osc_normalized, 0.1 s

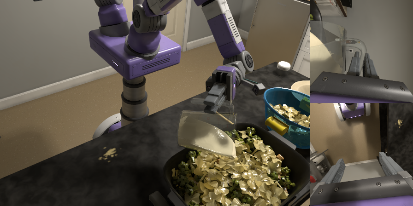R 425 64 475, 0 0 -100, 0 100 0, 94. L 215 715 340, 91 42 -4, 11 -15 98, 14. Camera 662 1085 773, -47 -64 -61, -82 58 3

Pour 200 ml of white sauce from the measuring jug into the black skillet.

[0.000, 0.000, 0.000, 0.000, 0.000, 0.000, -1.00, -0.020, 0.027, 0.014, -0.044, -0.034, 0.000, 1.00]
